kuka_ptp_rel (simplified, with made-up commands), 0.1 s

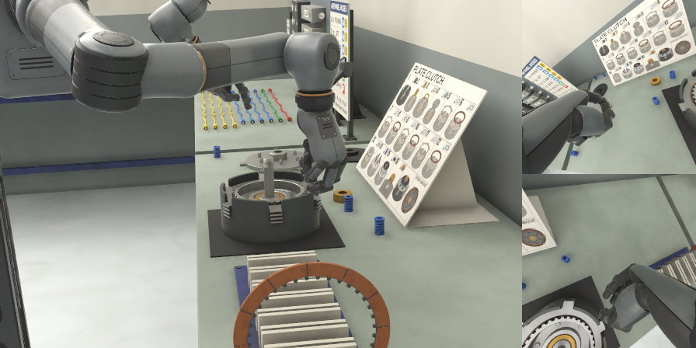R joints 13 73 -21 114 72 -88 106, 485 -344 144, -17 59 -79, 24 -75 -61, 18, tips 17 31 123, 25 65 125, 6 65 125, -13 40 62. L joints 91 53 -89 126 -124 85 -69, 423 44 204, 0 0 -100, -97 -23 0, 0, tips 35 -78 95, 30 -110 121, 6 -40 65, -13 -38 59. Torso joints 738. Base. Camera 66 -1381 493, 29 91 -29, 95 -31 -4

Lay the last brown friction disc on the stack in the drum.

R: PTP_REL {A1 -3.66, A2 3.14, A3 3.30, A4 0.94, A5 0.96, A6 0.64, A7 -0.20}
R: GRIP(20.4)
L: PTP_REL {A1 -0.04, A2 0.22, A3 -0.04, A4 0.08, A5 -0.04, A6 -0.15, A7 -0.08}
